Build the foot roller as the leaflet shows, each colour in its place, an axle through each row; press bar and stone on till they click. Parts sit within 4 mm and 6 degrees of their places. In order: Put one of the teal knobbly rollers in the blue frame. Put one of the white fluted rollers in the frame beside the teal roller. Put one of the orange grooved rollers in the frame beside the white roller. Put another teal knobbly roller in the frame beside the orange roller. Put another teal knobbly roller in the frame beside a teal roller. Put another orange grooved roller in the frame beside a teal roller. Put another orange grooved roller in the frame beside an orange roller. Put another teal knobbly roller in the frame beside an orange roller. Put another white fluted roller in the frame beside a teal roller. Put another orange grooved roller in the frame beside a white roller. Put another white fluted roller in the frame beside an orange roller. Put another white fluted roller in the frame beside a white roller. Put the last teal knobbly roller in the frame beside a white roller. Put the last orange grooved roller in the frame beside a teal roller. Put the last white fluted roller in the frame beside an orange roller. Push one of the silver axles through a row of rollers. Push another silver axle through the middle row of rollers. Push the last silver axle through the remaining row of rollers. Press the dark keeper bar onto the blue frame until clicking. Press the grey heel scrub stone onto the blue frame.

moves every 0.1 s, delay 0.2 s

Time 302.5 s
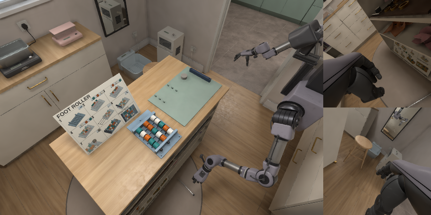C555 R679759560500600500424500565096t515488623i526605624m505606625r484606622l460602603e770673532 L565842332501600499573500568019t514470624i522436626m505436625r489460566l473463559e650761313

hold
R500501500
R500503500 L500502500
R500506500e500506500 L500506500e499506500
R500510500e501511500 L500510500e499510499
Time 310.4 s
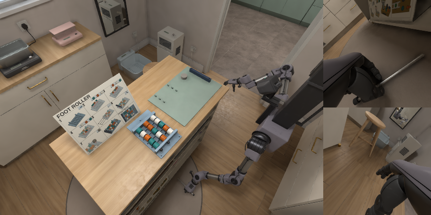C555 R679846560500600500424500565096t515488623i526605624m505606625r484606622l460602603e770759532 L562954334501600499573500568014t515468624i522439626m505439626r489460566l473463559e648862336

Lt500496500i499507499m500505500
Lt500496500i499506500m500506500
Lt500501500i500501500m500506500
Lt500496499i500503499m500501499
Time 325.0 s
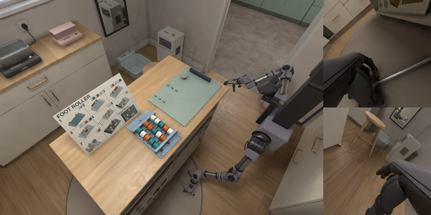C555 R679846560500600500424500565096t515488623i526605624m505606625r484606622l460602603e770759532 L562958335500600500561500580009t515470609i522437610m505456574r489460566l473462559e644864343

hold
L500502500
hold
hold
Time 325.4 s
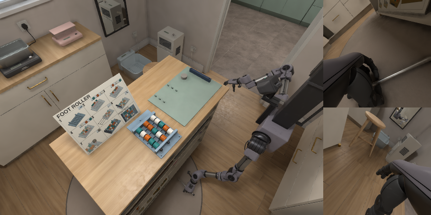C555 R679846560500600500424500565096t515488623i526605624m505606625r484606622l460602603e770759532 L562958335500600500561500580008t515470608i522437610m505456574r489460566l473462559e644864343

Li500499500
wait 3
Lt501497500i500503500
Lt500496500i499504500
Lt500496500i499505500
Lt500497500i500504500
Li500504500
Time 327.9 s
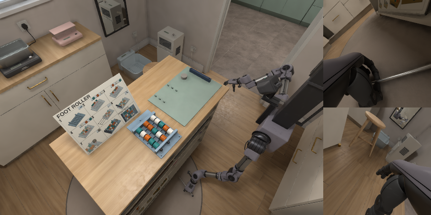C555 R679846560500600500424500565096t515488623i526605624m505606625r484606622l460602603e770759532 L562957335500600500561500579000t515464608i521446609m505456565r488459558l473462553e645864342

L500491500
L500491500
L499492500
L500492500
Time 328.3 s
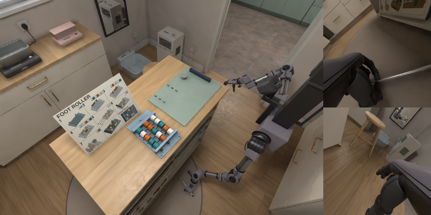C555 R679846560500600500424500565096t515488623i526605624m505606625r484606622l460602603e770759532 L562954335500600500561500580000t515464608i521446609m505455564r488458557l472461552e646863339

L500493500
hold
hold
hold
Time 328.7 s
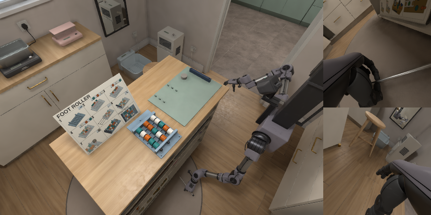C555 R679846560500600500424500565096t515488623i526605624m505606625r484606622l460602603e770759532 L562951335500600500561500580000t515464608i521446609m505455564r488458557l472461552e647863337

L500496499500499500500
L501492498500498500500
L502488496500497500500
L502486495500497500500
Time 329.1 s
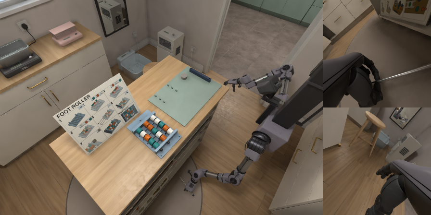C555 R679846560500600500424500565096t515488623i526605624m505606625r484606622l460602603e770759532 L562950334500600500560500580000t515464608i521446609m505455564r488458557l472461552e647862336

L502483495500496501500
L502481495500496500500
L503478494501495500500
L503477493501495500500
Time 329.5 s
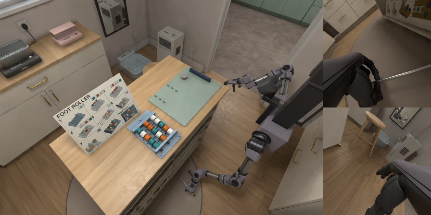C555 R679846560500600500424500565096t515488623i526605624m505606625r484606622l460602603e770759532 L563943332499600500555500583000t515464608i521446609m505455564r488458557l472461552e648859330

L503477493500495500500
L503478494500495500500
L502480495500496500500
L502482495500496500500
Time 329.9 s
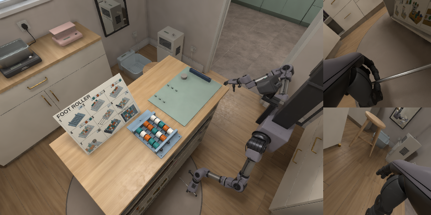C555 R679846560500600500424500565096t515488623i526605624m505606625r484606622l460602603e770759532 L564934330499600501549500587000t515464608i521446609m505455564r488458557l472461552e648854322

L502484495500496500500
L502485496500497500500
L501488497500498499500
L501491498501498499500
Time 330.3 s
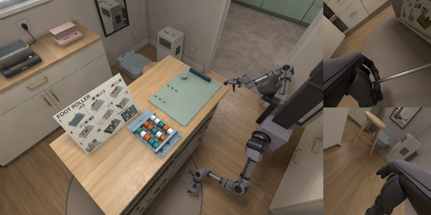C555 R679846560500600500424500565096t515488623i526605624m505606625r484606622l460602603e770759532 L565927328498600500544500590000t515464608i521446609m505455564r488458557l472461552e646849316

hold
L500498499
hold
hold
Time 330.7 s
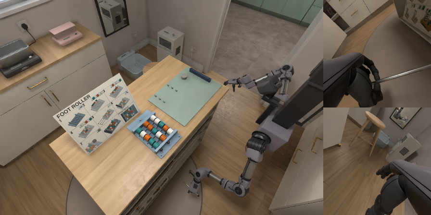C555 R679846560500600500424500565096t515488623i526605624m505606625r484606622l460602603e770759532 L565924327499600501543499590000t515464608i521446609m505455564r488458557l472461552e645846313

hold
R500498500 L500498500
R500495500e500495500 L500495500e501496501
R500492500e499491500 L500492500e501493502
R500488500e499487500 L500488500e501489502
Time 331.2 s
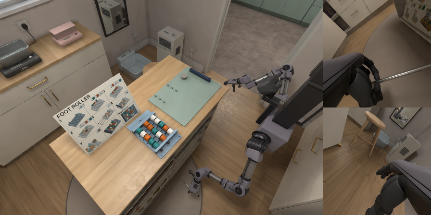C555 R679846560500600500424500565096t515488623i526605624m505606625r484606622l460602603e771759532 L566924327499600501543499590000t515464608i521446609m505455564r488458557l472461552e645845313

R500486500e500486500 L500486501e501487500
R500482500e500482500 L500481500e500482500
R500479500e500479500 L500479500e500480500
R500475500e501477499 L500475500e500476499
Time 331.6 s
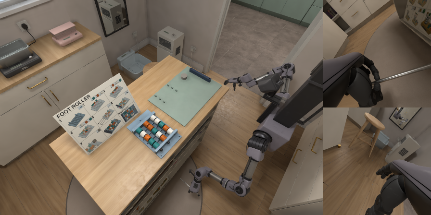C555 R679840560500600500424500565096t515488623i526605624m505606625r484606622l460602603e770753532 L566919327499600501543499590000t515464608i521446609m505455564r488458557l472461552e645839313

R500473500e501476499 L500473500e499474497
R500472500e502476499 L500472500e498473496
R500474500e501477499 L499474500e499475498
R500477500e500477500 L499476500e500478500
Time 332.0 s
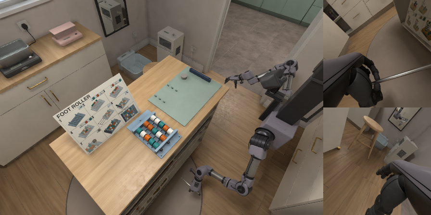C555 R679830560500600500424500565096t515488623i526605624m505606625r484606622l460602603e771743531 L566908327499600501543499590000t515464608i521446609m505455564r488458557l472461552e645829312

R500477500e499477500 L500477499e500477500
R500478500e499477500 L501478500e501478500
R500478500e499477500 L500477500e501478500
R500477500e499477500 L500477500e501478501
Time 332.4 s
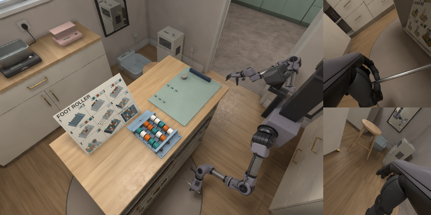C555 R679820560500600500424500565096t515488623i526605624m505606625r484606622l460602603e771733531 L566898327499600501543499590000t515464608i521446609m505455564r488458557l472461552e645819312

R500477500e500477500 L500476500e500477500
R500477500e500477500 L500476500e500477500
R500476500e500476500 L500476500e500476500
R500476500e500476500 L500476499e500477500
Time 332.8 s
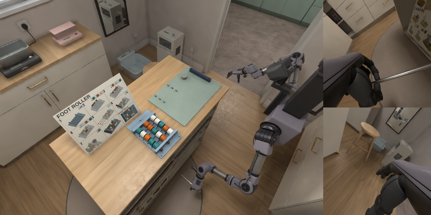C555 R679810560500600500424500565096t515488623i526605624m505606625r484606622l460602603e771723531 L566888327499600501543499590000t515464608i521446609m505455564r488458557l472461552e645809312

R500477500e500477500 L500477500e501478501
R500476500e500476500 L500476500e500477500
R500477500e500477500 L500477500e500478500
R500476500e500476500 L500476500e500477500
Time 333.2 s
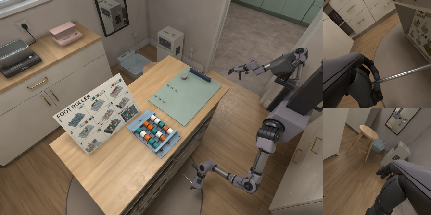C555 R679800560500600500424500565096t515488623i526605624m505606625r484606622l460602603e771714531 L566878327499600501543499590000t515464608i521446609m505455564r488458557l472461552e645800312

R500477500e500476500 L500476500e500477500
R500477500e500477500 L500476500e500477500
R500477500e499477500 L500477500e500478500
R500476500e500477500 L500477499e500478500
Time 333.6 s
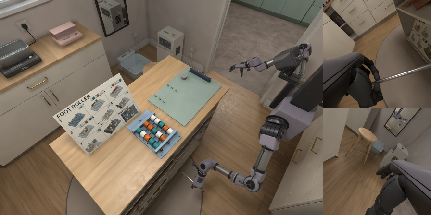C555 R679791560500600500424500565096t515488623i526605624m505606625r484606622l460602603e771704531 L566869327499600501543499590000t515464608i521446609m505455564r488458557l472461552e645790312

R500477500e500477500 L500477500e500478500
R500476500e500477500 L500476500e500477500
R499476500e499476500 L500476500e500477500
R500479500e499478500 L500478500e501479501
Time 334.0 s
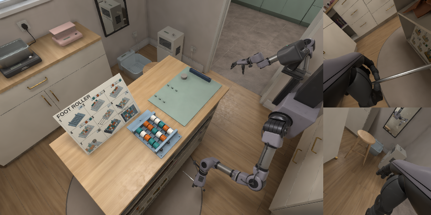C555 R679781560500600500424500565096t515488623i526605624m505606625r484606622l460602603e771694531 L566859327499600501543499590000t515464608i521446609m505455564r488458557l472461552e645780312

R500478500e500478500 L500477500e500478500
R500477500e500477500 L500477500e500477500
R500478500e500478500 L500478500e500479501
R500478500e500477500 L500478500e501478501
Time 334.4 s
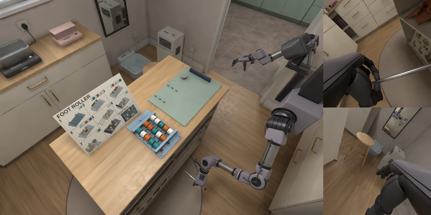C555 R679771560500600500424500565096t515488623i526605624m505606625r484606622l460602603e771685531 L566849327499600501543499590000t515464608i521446609m505455564r488458557l472461552e645771312

R500477500e500477500 L500476500e500477500
R500476500e500477500 L500476500e500477499
R500476500e500477500 L499476500e500477500
R500477500e500477500 L500477499e500478501
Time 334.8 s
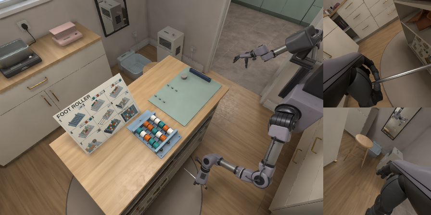C555 R679761560500600500424500565096t515488623i526605624m505606625r484606622l460602603e771675531 L566839327499600501543499590000t515464608i521446609m505455564r488458557l472461552e645761312

R500478500e499477500 L500478500e501478501
R500480500e499478501 L500479500e501480502
R500481500e498478501 L500481500e502481504
R500485500e498482501 L500485500e502485504
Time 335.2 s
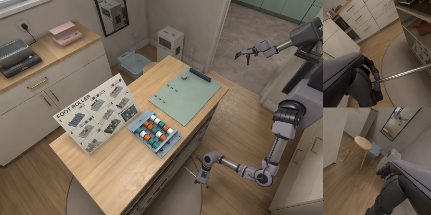C555 R679753560500600500424500565096t515488623i526605624m505606625r484606622l460602603e771666531 L566831327499600501543499590000t515464608i521446609m505455564r488458557l472461552e645752312

R500488500e499487501 L500488500e501489502
R500492500e500492500 L500492500e500493500
L500495500
hold
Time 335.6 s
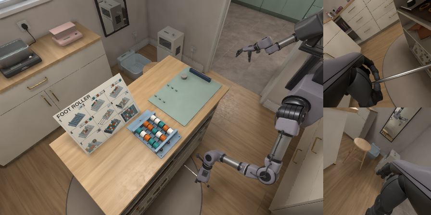C555 R679747560500600500424500565096t515488623i526605624m505606625r484606622l460602603e770660532 L566825327499600501543499590000t515464608i521446609m505455564r488458557l472461552e645747313

hold
hold
R500498500
R500496500e500496500 L500496500e501497501
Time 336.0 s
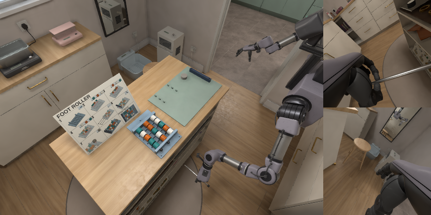C555 R679746560500600500424500565096t515488623i526605624m505606625r484606622l460602603e770660532 L566824327499600501543499590000t515464608i521446609m505455564r488458557l472461552e645746313

R500492500e500492500 L500492500e501493501
R500489500e499488500 L499488500e500489501
R500486500e500485500 L500485500e500486500
R500481500e500481500 L500481499e500482500
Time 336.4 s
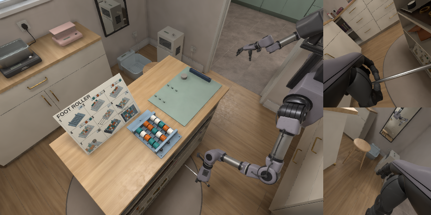C555 R679744560500600500424500565096t515488623i526605624m505606625r484606622l460602603e771657532 L566822327499600501543499590000t515464608i521446609m505455564r488458557l472461552e645744313

R500478500e500478500 L500478499e500479500
R500475500e501476499 L500475500e500476499
R500472500e502476499 L500472500e499473497
R500471500e502475499 L500471500e499473496
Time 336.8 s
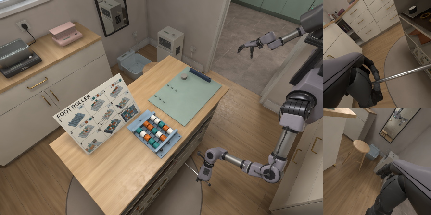C555 R679735560500600500424500565096t515488623i526605624m505606625r484606622l460602603e771648532 L566813327499600501543499590000t515464608i521446609m505455564r488458557l472461552e645735313

R499474500e501476499 L500473500e499475498
R500477500e500477500 L500477500e500478500
R500476500e500477500 L500476500e500477500
R500476500e500476500 L500476500e500477500
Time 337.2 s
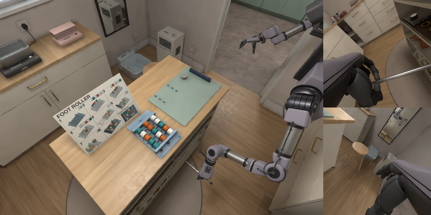C555 R679724560500600500424500565096t515488623i526605624m505606625r484606622l460602603e771638531 L566802327499600501543499590000t515464608i521446609m505455564r488458557l472461552e645724312

R500477500e500477500 L500476500e500477500
R500477500e500477500 L500476500e500477500
R500478500e500478500 L500478500e501479501
R500478500e500477500 L500478500e500478501
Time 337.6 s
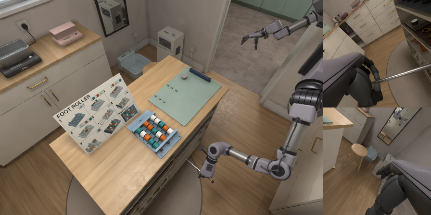C555 R679713560500600500424500565096t515488623i526605624m505606625r484606622l460602603e771628531 L566791327499600501543499590000t515464608i521446609m505455564r488458557l472461552e645714312

R500476500e500477500 L500476500e500477500
R500477500e500477500 L500477500e500478500
R500477500e500477500 L499477500e500478500
R500478500e499477500 L500478500e501479501
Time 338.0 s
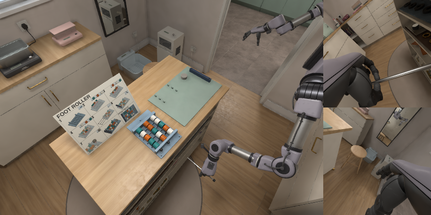C555 R679704560500600500424500565096t515488623i526605624m505606625r484606622l460602603e771619531 L566782327499600501543499590000t515464608i521446609m505455564r488458557l472461552e645704312

R500477500e500477500 L500476500e500477500
R500476500e500476500 L500476500e500477499
R500478500e500478500 L500478500e500478500
R500478500e500478500 L500477500e500478500
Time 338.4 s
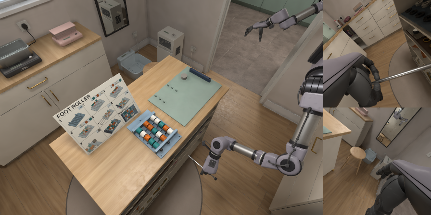C555 R679695560500600500424500565096t515488623i526605624m505606625r484606622l460602603e771609531 L566773327499600501543499590000t515464608i521446609m505455564r488458557l472461552e645695312

R500477500e500477500 L500477500e500477500
R500477500e500477500 L500477499e500477500
R500477500e499476500 L500477499e501478500
R500477500e499477500 L500477500e500478500
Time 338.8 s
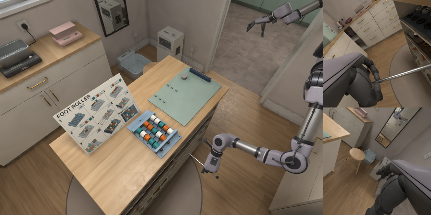C555 R679685560500600500424500565096t515488623i526605624m505606625r484606622l460602603e771600531 L566763327499600501543499590000t515464608i521446609m505455564r488458557l472461552e645686312

R500477500e500477500 L500477501e500479500
R500478500e500478500 L500478500e500479500
R500477500e500478500 L500477500e500478500
R500477500e500477500 L500476500e500477499
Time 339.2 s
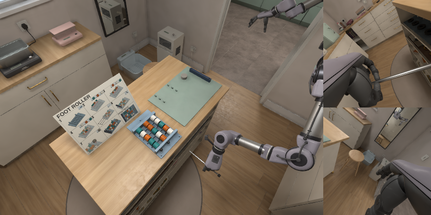C555 R679676560500600500424500565096t515488623i526605624m505606625r484606622l460602603e771590531 L566754327499600501543499590000t515464608i521446609m505455564r488458557l472461552e645676312

R500477500e500477500 L500476500e500477500
R500478500e499477500 L500477499e500478501
R500478500e499476501 L500478500e501479502
R500482500e497478501 L500482500e502483505
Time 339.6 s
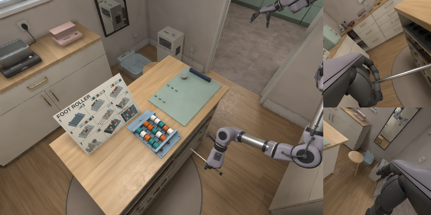C555 R679666560500600500424500565096t515488623i526605624m505606625r484606622l460602603e771581531 L566744327499600501543499590000t515464608i521446609m505455564r488458557l472461552e645666312

R500486500e498482501 L500486500e502486504
R500490500e499488500 L499490500e501491502
R500494499e500494500 L500493500e500494500
hold
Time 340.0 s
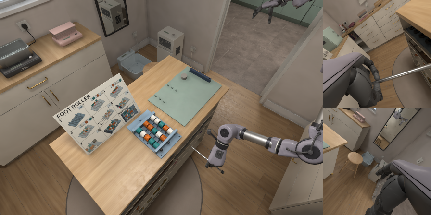C555 R679660560500600500424500565096t515488623i526605624m505606625r484606622l460602603e770573532 L566738327499600501543499590000t515464608i521446609m505455564r488458557l472461552e645660314

hold
R500499500 L499499500
L496500504
L491501508499500500500
L488503512
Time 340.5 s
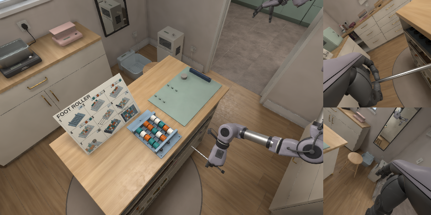C555 R679660560500600500424500565096t515488623i526605624m505606625r484606622l460602603e771573532 L565738327499600501543499590000t515464608i521446609m505455564r488458557l472461552e645660314

L485503514
L482503516
L480503518
L479504518499499500500
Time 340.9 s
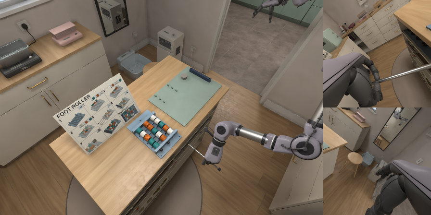C555 R679660560500600500424500565096t515488623i526605624m505606625r484606622l460602603e771573532 L559739333499600500543500590000t515464608i521446609m505455564r488458557l472461552e642666323

L480504518
L481503518
L484503515
L486503514500500499500
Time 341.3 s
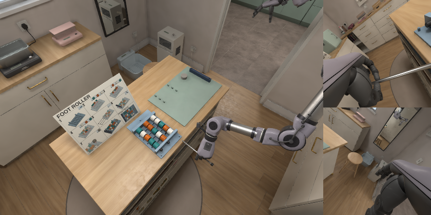C555 R679659560500600500424500565096t515488623i526605624m505606625r484606622l460602603e770573532 L551741340500600500542500591000t515464608i521446609m505455564r488458557l472461552e637672335

L487502511
L490501509
L492501507
L495500504
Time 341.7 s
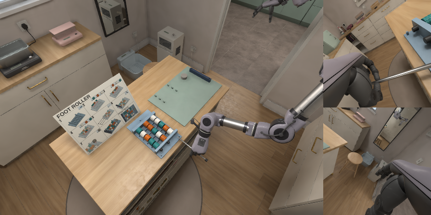C555 R679659560500600500424500565096t515488623i526605624m505606625r484606622l460602603e770573532 L546742345501600500542500591000t515464608i521446609m505455564r488458557l472461552e632674344

hold
hold
L500500501
L500500502500501501500
